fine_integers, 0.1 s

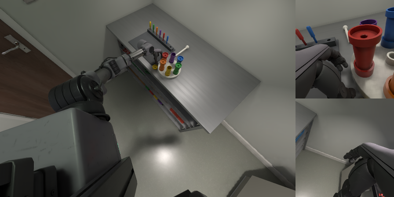R 486 -386 1225, 0 0 -100, 100 0 0, 96, tips 15 -12 123, 26 105 124, 5 106 125, -16 106 122, -40 102 103. L 515 617 890, 19 -36 -92, -88 -47 0, 52, tips 15 -13 124, 24 -80 125, 5 -80 125, -11 -40 66, -27 -37 59. Base. Head 69 69. Camera 180 52 1613, 13 34 -93, 93 -36 0
48584,-38606,122528,22214,22211,2,9600,1501,-1206,12306,2592,10543,12444,500,10634,12532,-1610,10619,12174,-3972,10202,10318,51499,61747,88967,24690,-14880,5205,5194,1481,-1332,12445,2350,-8018,12535,500,-8033,12502,-1133,-4025,6552,-2698,-3730,5927,0,0,0,11987,11989

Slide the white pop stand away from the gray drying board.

48584,-38604,122533,22215,22211,5,9600,1499,-1201,12307,2592,10539,12445,500,10631,12533,-1610,10615,12175,-3972,10200,10320,51705,61451,88967,24699,-14842,5170,5178,1470,-1307,12445,2324,-8037,12535,500,-8042,12501,-1150,-4023,6561,-2727,-3745,5911,-13,1,0,11982,11988
